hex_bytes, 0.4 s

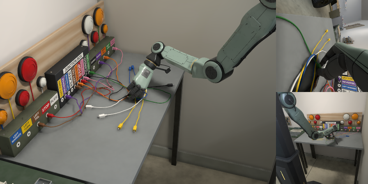R -41 857 1319, -58 81 12, -20 1 -98, 0, tips 19 42 148, 22 69 150, 8 52 78, -13 50 70. Base. Camera 880, -1 54 84, 100 1 0

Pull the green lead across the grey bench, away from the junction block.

882804742813801817FFF80080080080080080080080080080080C7ED800800800
